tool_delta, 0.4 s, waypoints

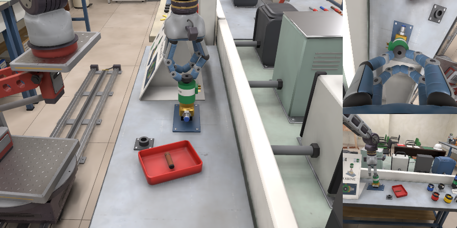R 25 337 714, 0 100 0, -98 0 -21, 20, tips 17 -18 146, 18 18 146, -18 6 142, -18 -5 142. Base. Camera 463, -1 54 84, 100 2 0

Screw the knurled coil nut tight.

R504494500501501537485t501519492i498473488m500487494r500512494 B500500500
